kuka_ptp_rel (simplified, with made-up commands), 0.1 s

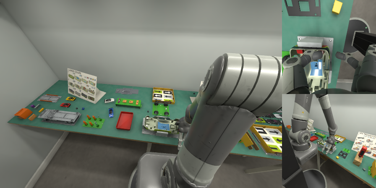R joints -3 12 -27 145 6 28 140, 347 -119 80, 1 0 -100, -100 5 -1, 37, tips 0 -31 157, 30 122 159, 0 30 160, -30 124 157. Torso joints 740. Base. Camera 21 163 812, 70 5 -71, 8 -100 0

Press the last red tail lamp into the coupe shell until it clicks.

PTP_REL {A1 -0.63, A2 -0.65, A3 -0.66, A4 -0.17, A5 -1.42, A6 1.11, A7 0.72}
GRIP(37.3)
SET_thumb({thumb_x 0.0, thumb_y 2.1, thumb_z -0.5})
SET_index({index_x 0.0, index_y -0.5, index_z 1.0})
SET_middle({middle_x 0.0, middle_y -2.6, middle_z 0.2})
